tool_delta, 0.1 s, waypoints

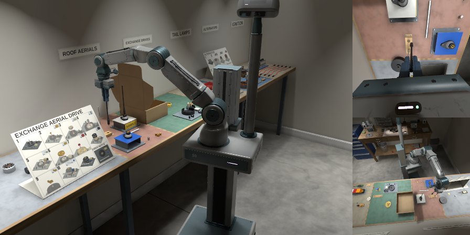R -410 552 1648, -1 100 1, 83 1 -56, 6. Base. Camera 1637, -1 38 93, 100 2 0

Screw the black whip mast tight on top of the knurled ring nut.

R495553463499500447494 B500500500
